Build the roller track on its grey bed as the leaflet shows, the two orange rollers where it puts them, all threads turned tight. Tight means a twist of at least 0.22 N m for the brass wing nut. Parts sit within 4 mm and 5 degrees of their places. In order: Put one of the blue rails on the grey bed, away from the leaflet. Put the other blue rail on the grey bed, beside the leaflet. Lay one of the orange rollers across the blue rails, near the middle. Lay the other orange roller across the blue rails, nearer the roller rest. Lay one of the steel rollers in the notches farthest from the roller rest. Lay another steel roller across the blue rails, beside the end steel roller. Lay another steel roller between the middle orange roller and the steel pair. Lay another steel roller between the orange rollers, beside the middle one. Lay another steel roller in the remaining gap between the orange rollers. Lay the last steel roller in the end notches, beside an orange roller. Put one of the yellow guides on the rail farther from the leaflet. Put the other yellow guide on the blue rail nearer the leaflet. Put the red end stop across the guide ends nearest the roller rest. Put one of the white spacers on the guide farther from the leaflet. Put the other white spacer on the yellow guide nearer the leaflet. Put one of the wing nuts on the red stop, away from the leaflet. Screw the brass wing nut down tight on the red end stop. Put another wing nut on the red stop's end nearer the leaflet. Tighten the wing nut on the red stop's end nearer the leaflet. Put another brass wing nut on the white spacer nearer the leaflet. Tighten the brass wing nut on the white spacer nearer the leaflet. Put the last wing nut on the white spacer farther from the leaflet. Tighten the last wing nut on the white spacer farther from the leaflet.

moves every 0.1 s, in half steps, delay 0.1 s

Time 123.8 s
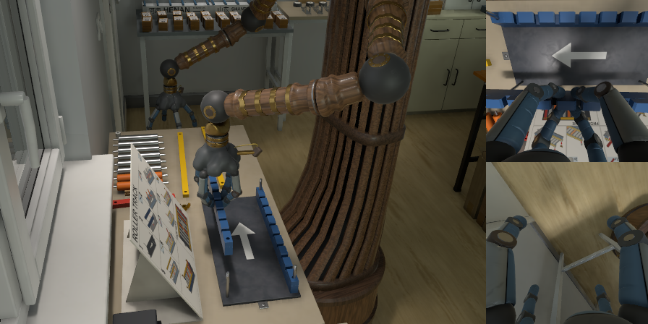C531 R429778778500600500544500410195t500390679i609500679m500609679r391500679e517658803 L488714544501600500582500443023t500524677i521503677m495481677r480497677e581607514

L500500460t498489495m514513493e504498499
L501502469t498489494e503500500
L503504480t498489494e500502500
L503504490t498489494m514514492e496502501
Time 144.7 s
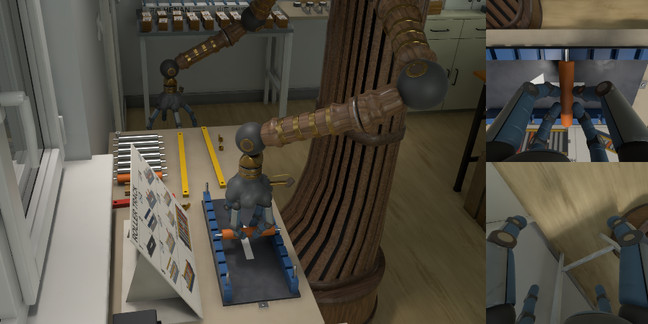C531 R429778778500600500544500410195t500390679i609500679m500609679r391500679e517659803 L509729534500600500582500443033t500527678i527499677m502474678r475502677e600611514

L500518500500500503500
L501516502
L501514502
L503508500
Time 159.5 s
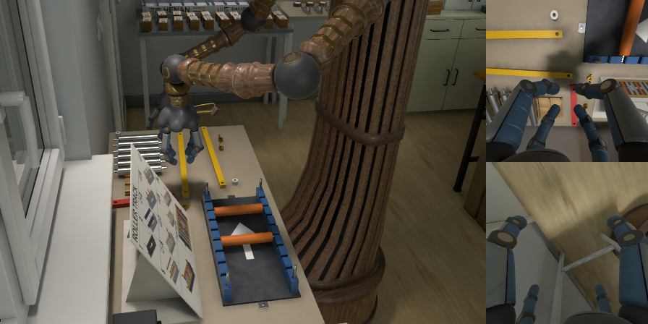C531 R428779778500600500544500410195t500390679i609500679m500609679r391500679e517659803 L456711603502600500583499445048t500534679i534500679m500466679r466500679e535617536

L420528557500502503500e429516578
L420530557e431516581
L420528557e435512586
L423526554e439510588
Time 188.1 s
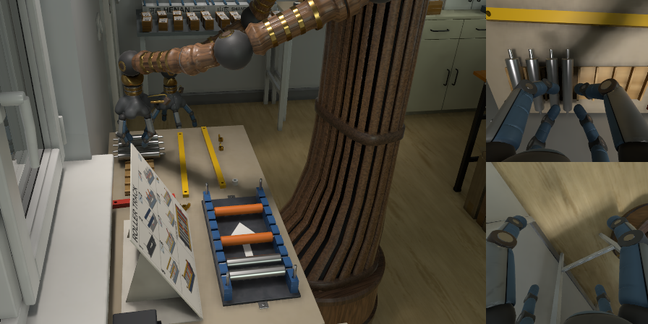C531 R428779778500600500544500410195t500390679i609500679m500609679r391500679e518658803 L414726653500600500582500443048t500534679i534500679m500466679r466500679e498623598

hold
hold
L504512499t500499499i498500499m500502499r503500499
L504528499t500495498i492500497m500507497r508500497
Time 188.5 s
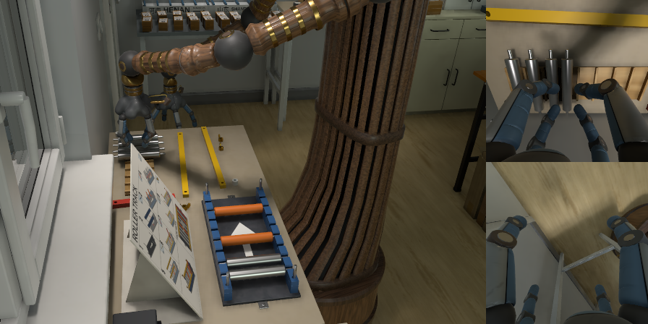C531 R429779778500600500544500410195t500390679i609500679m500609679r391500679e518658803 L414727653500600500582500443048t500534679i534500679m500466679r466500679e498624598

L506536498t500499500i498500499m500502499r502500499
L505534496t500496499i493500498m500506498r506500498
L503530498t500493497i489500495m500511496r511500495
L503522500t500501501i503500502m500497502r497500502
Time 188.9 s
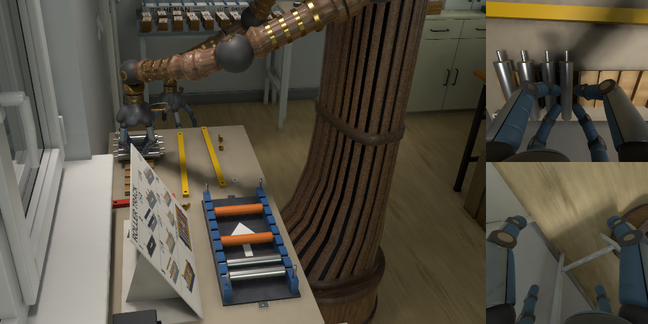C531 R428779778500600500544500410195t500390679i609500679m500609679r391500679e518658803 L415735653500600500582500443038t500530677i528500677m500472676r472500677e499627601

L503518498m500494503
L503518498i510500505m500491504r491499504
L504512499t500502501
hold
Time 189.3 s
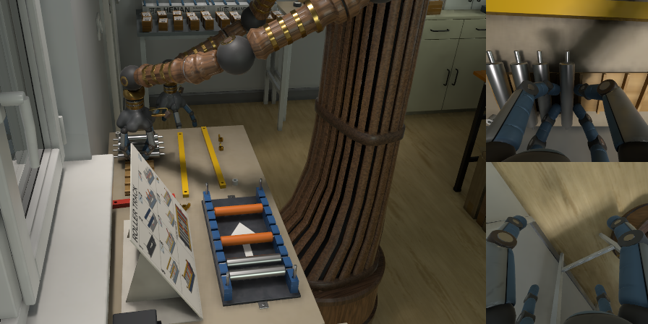C531 R429779778500600500544500410195t500390679i609500679m500609679r391500679e518658803 L414739653500600500582500443043t500531678i531500679m500468679r469500679e500629604

Lm500498501
hold
Lt500498500i498500500m500502500r502500500
Lt500496500i495500500m500505500r505500500
hold
L503504498t500499500i497500499m500503499r503500499
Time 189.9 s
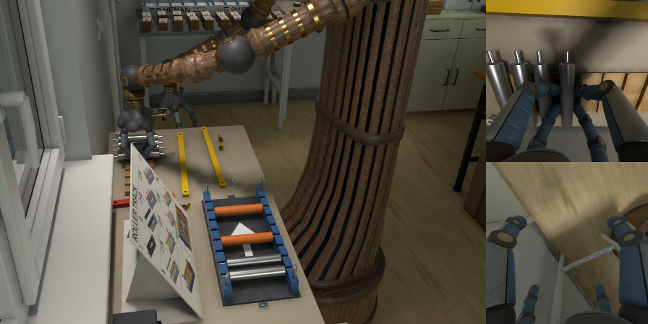C531 R429778778500600500544500410195t500390679i609500679m500609679r391500679e518658803 L415739653500600501582500443040t500530679i530500679m500470679r470500680e500629604

L503506498t500495497i491500495m500509495r509500495
Lt500490495i485500492m500515492r515499492
Lt500489494i484501492m499516492r516499492
L503502500i486503494m497514494r513497494
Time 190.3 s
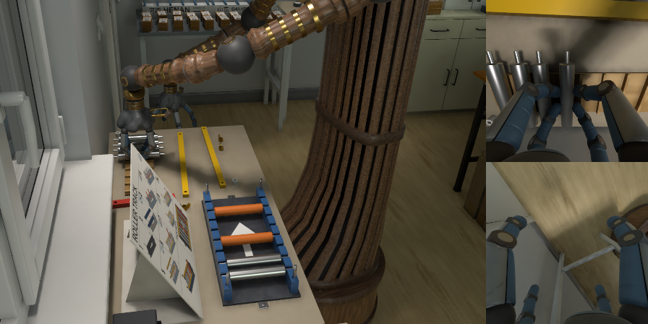C531 R429779778500600500544500410195t500390679i609500679m500609679r391500679e518658803 L414739653500600500582500443034t500528678i526497677m502474677r474502677e500630605

Li488505495m496512495
L504498499r511496495e495496509
Le493492508
L504496499i488507494m495512494r511495495
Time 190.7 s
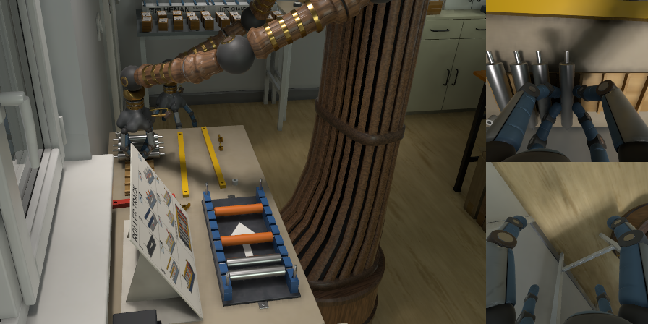C531 R428779778500600500544500410195t500390679i609500679m500609679r391500679e518658803 L414739653500600500582500443034t500527677i526497677m502474677r475502677e499629605

L504494499
hold
L503490498i488508494m494512495r511494495
L513482487
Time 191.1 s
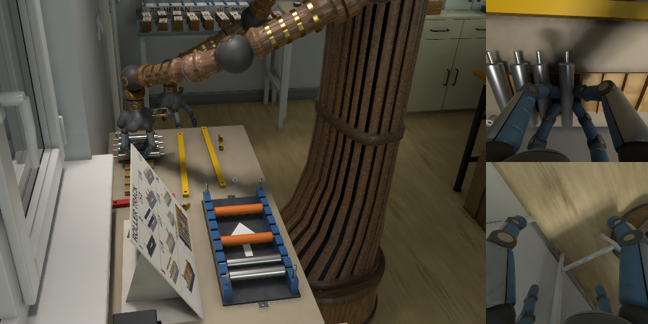C531 R428779778500600500544500410195t500390679i609500679m500609679r391500679e518659803 L415739653500600500582500443033t500527677i526498677m502474677r475502677e499628604

L525474473
L542468450i488509494m493511494r511493494
L557462433
L567462423i488510494e537492391
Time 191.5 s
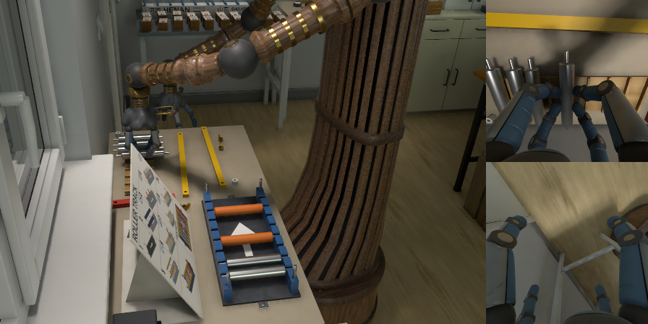C531 R428779778500600500544500410195t500390679i609500679m500609679r391500679e518658803 L423732643499600500582501443033t500527677i526498677m502474677r475502677e504628585

L570462421e541486395
L573464418t500490496i488511494m492511495r511492495
L572466417
L571468415e555490415
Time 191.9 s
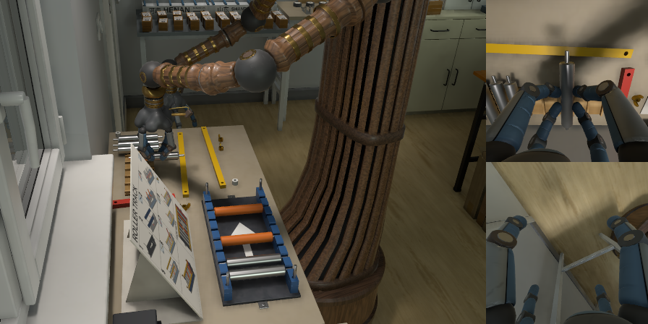C531 R429779778500600500544500410195t500390679i609500679m500609679r391500679e518658803 L436726628498600500582502443033t500527677i526498677m502474677r474502677e512626566

L571468415e556482419
L570470414i487511493m491511494r511491494e561482422
L571472412e565484427
L570474411e568482430
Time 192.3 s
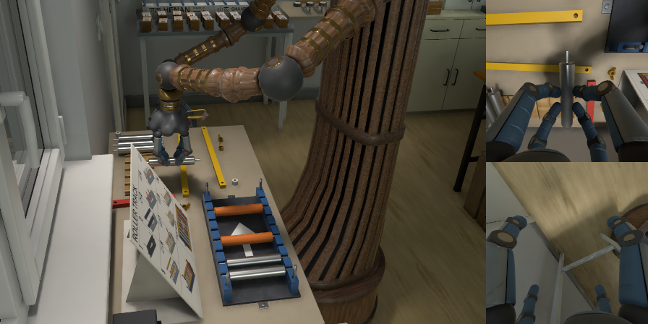C531 R429779778500600500544500410195t500390679i609500679m500609679r391500679e518658803 L451719610499600500582501443033t500527678i526498677m502474677r474502677e527623546

L567476410e571480435
L567476410e575480440
L567478410t501490495m490511494r511490494e576476444
L566482409
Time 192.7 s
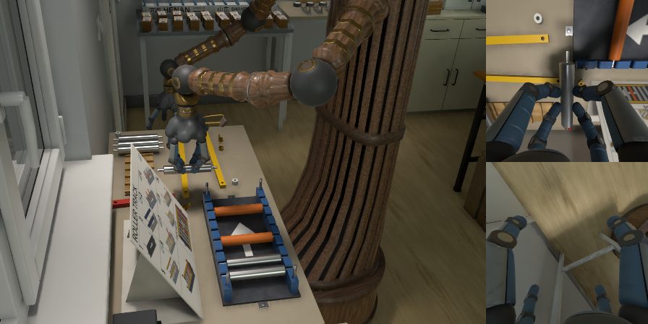C531 R429778778500600500544500410195t500390679i609500679m500609679r391500679e518659803 L467714588499600501582501443033t500527678i526498677m502474677r474502677e549617528

L568486408
L568492408e582480459
L566498409499500498500t501490495m489511494r511489494e579476465
L565504407e579482472
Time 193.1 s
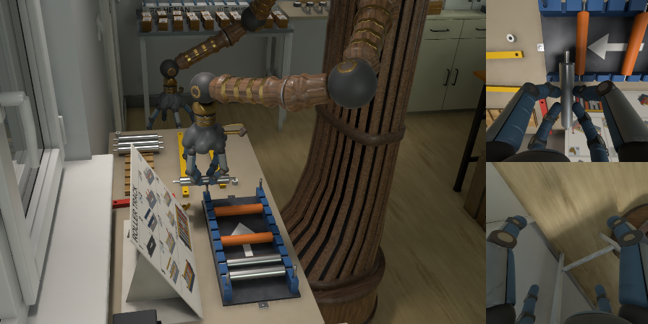C531 R429778778500600500544500410195t500390679i609500679m500609679r391500679e517659803 L481712568499600500582501443033t500527677i526498677m502474677r474502677e569613518

L563510408e580486476
L565516407e577488481
L563520408e573490487
L562526410e567494492
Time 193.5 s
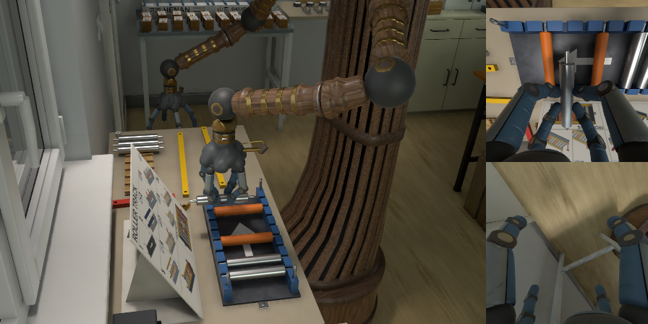C531 R429778778500600500544500410195t500390679i609500679m500609679r391500679e517659803 L493715551499600500582501443033t500527677i526498677m502474677r474502677e583610514

L559530412e562496495
L556530419499500498500e553498497
L548526428e544498499
L539522445e533500500
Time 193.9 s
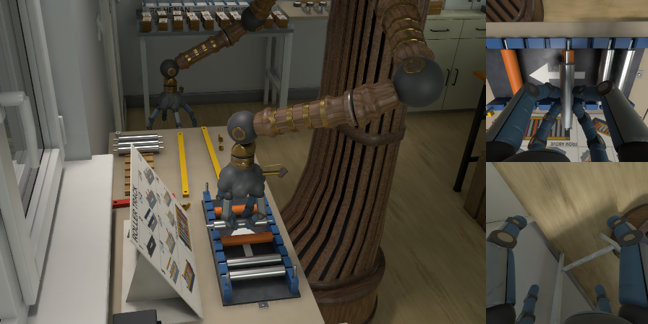C531 R429778778500600500544500410195t500390679i609500679m500609679r391500679e517658803 L505722533500600500582500443033t500527677i526498677m502474677r474502677e598609513

L528518458
L521518469
L517518477
L510512490
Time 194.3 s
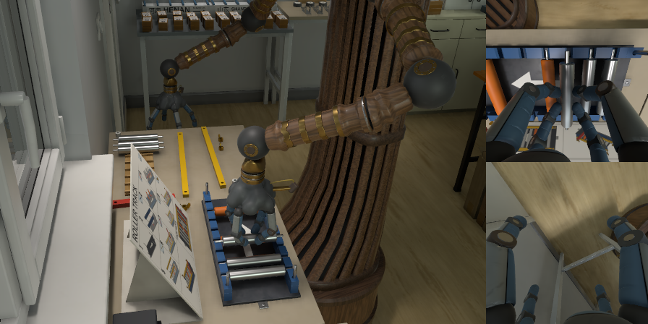C531 R429778778500600500544500410195t500390679i609500679m500609679r391500679e517659803 L511726524500600500582500443033t500527677i526498677m502474677r474502677e604610513

L504506499
L501500502t501490495
hold
Lt501490495
Lt501490495
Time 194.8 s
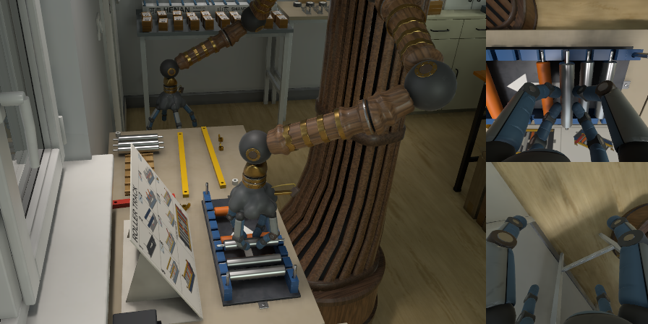C531 R429778778500600500544500410195t500390679i609500679m500609679r391500679e517659803 L512728523500600500582500443033t500527677i526498677m502474677r474502677e605611514

Lt501490494
Lt501490494
L501498502t501490495m489512494
Lt501490495
Lt501490495
L501498502t501490495
Lt501490495
L501498502t501490495
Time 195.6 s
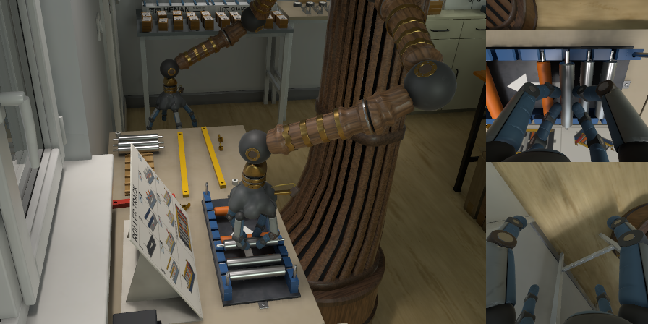C531 R429778778500600500544500410195t500390679i609500679m500609679r391500679e517659803 L512728523500600500582500443033t500527677i526498677m502474677r474501677e604611514

L501504502t501490495
L502514503t501490495
L502520503t501490495
L503520500t501490495
L502518499500498500500t502490495
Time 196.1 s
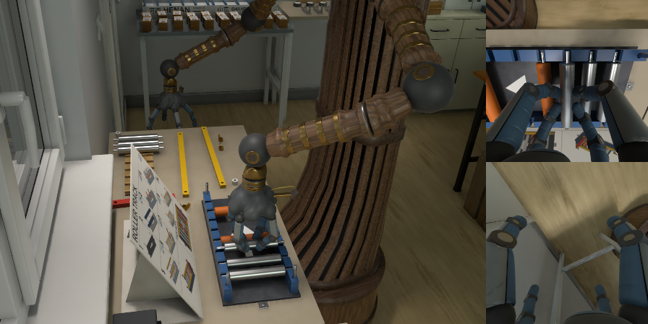C531 R429778778500600500544500410195t500390679i609500679m500609679r391500679e517659803 L512731523500600500582500443033t500527677i526498677m502474677r474501677e604613514

L501516502t502490495
L501512502t502490495
Lt502490495
Lt502490495
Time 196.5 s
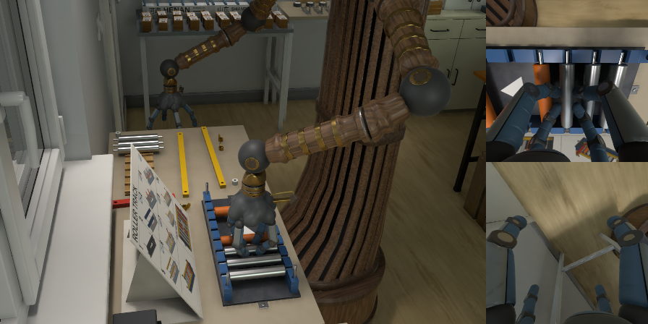C531 R429778778500600500544500410195t500390679i609500679m500609679r391500679e517659803 L512735523500600500583500444033t500527677i526498677m502474677r474501677e603616515

Lt502490495
Lt502490495
Lt501495497i494504497m496506497r506496497
Lt500501500i499500500m500501500r501500500
L503498500i501500500m500499500r499500500
L503496500t500502500i502501500m499498500r498499500
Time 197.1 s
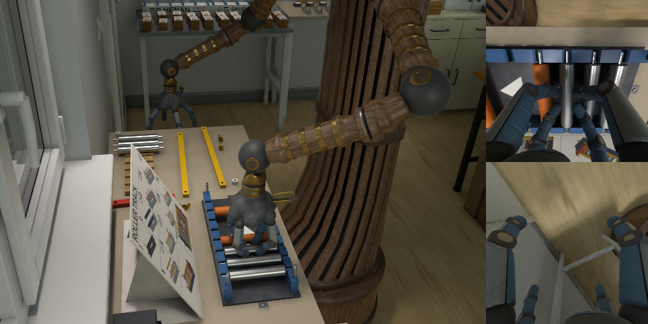C531 R429778778500600500544500410195t500390679i609500679m500609679r391500679e517659803 L512735523500600500583500444035t500528677i527497677m503473677r474502677e603616515

L498490507t500502500i502501500m499498500r497499500
L489476519t500502500i502501500m499498500e486488495
L475466540e474486495
L458464563e458492497
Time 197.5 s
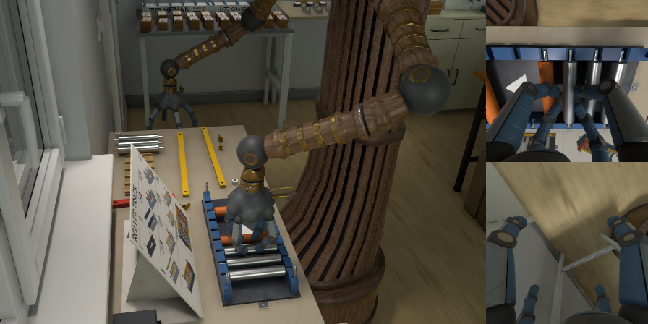C531 R429778778500600500544500410195t500390679i609500679m500609679r391500679e517658803 L509730527500600500583500444040t500531677i529498677m502471677r470503677e601613514

L447464581t500499500i501500500m500498500r500497500e443502501
L442466585t500501501i503501501m499497501r497499501e437504503
L441468588t500502501i504502501m498496501r497499501e431504505
L443470587t500503501r496499501e429506509
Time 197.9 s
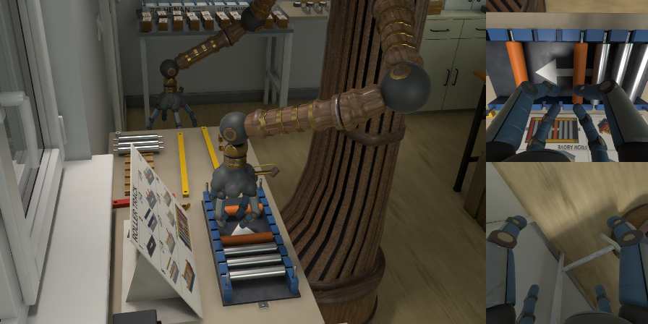C531 R429778778500600500544500410195t500390679i609500679m500609679r391500679e517659803 L498724543500600500583499444042t500531678i531498678m501469678r469501678e592613515

L441472588i503501501e427508513
L441474588t500502501e421510518
L441478588e419512522
L440482589501502502500e418512528
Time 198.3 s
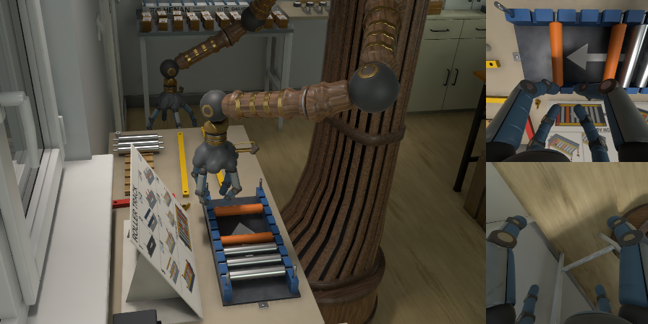C531 R429778778500600500544500410195t500390679i609500679m500609679r391500679e517659803 L485718562501600500583499444048t500534679i534500679m500467678r466500679e576615517

L440486589e414512533
L440490589e414514539
L441494588e413516544
L441498588e415516550
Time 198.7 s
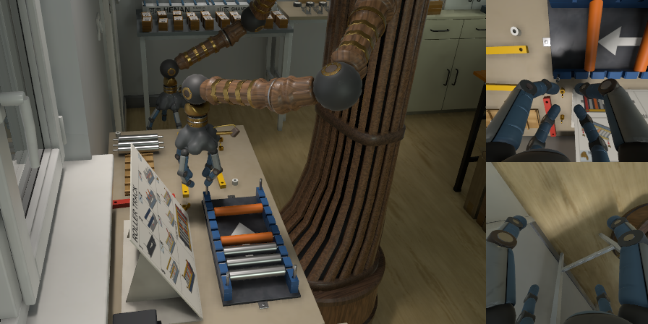C531 R429779778500600500544500410195t500390679i609500679m500609679r391500679e517658803 L471716581501600500582500443048t500534679i534500679m500467678r466500679e557617524

L440502589e414516556
L440506589e418518561
L441506588e420514564
L441506588
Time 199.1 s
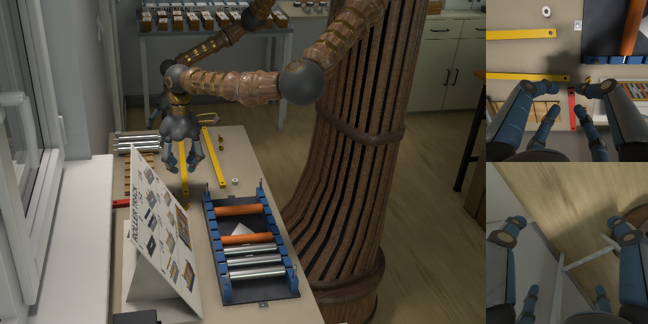C531 R428779778500600500544500410195t500390679i609500679m500609679r391500679e517659803 L456717603501600500582499443048t500534679i534500679m500467678r466500679e534621539

L441506588
L441508588e429510578
L439506588e429504582
L439506588e433504587
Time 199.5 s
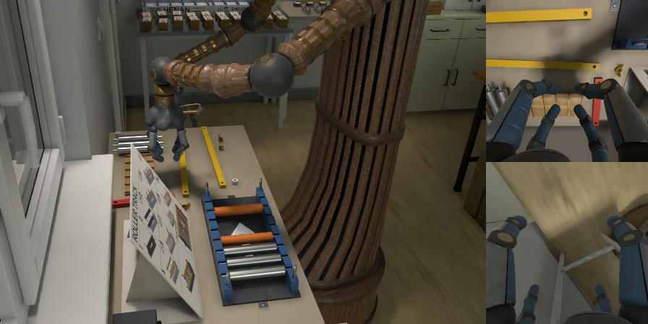C531 R428779778500600500544500410195t500390679i609500679m500609679r391500679e518659803 L442719623501600500582499443048t500534679i534500679m500467678r466500679e518623556

L440508586e440504592
L440508586e443502597
L441508588e445500603
L441508588e450498609
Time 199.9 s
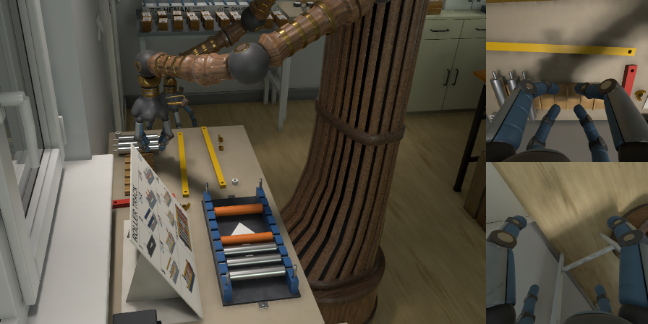C531 R428779778500600500544500410195t500390679i609500679m500609679r391500679e518658803 L430721640501600500582499443048t500534679i534500679m500467678r466500679e508623572

L444508581e457496609
L449508572
L460508559
L469506544
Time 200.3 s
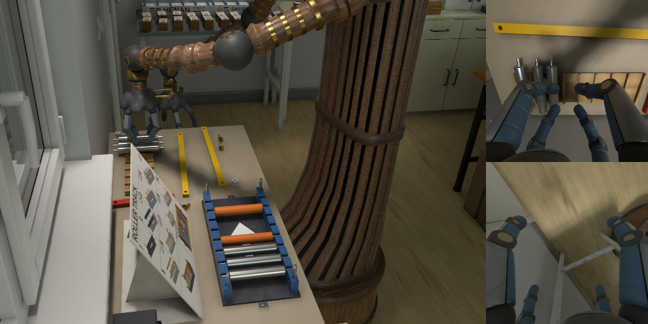C531 R428779778500600500544500410195t500390679i609500679m500609679r391500679e518658803 L417723658501600500582499443048t500534679i534500679m500467678r466500679e497623599

L477508533
L483510523
L491510515
L498506507
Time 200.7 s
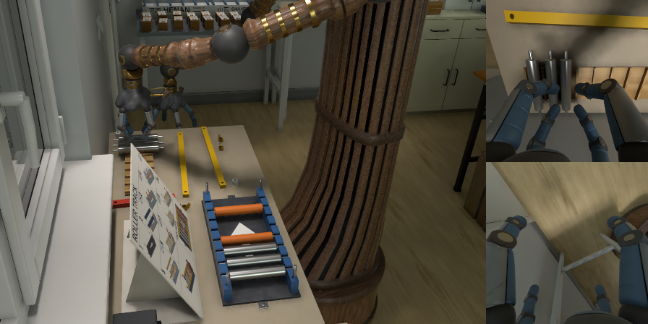C531 R429778778500600500544500410195t500390679i609500679m500609679r391500679e518658803 L412725664501600500582499443048t500534679i534500679m500467678r466500679e496623609

hold
L503500498
L503498498
hold
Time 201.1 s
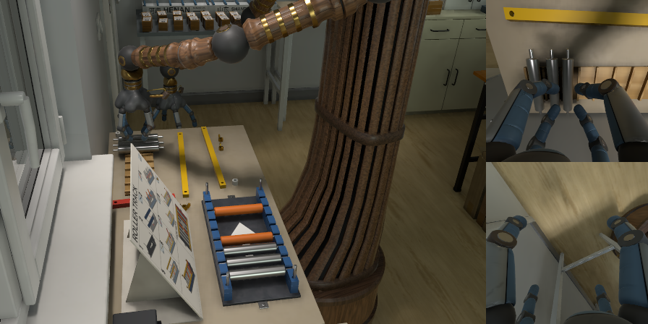C531 R429778778500600500544500410195t500390679i609500679m500609679r391500679e518658803 L412726665500600500582500443048t500534679i534500679m500467678r466500679e496623611

hold
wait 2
L505496496
hold
hold
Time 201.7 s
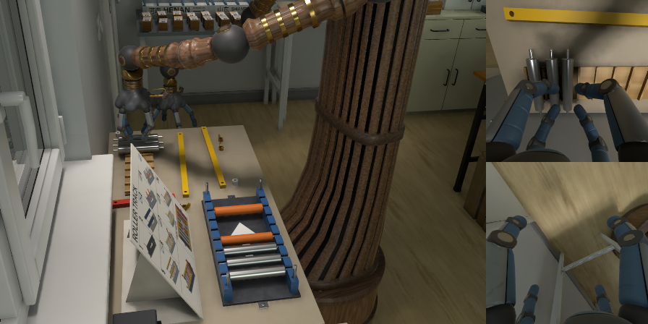C531 R429779778500600500544500410195t500390679i609500679m500609679r391500679e518658803 L412726664500600500582500443048t500534679i534500679m500467678r466500679e496623610

hold
L504514499t500498499i498500499m500501499r502500499
L504528499t500494498i492500497m500506498r507500498
L506536498t500498499i498500499m500501500r502500499
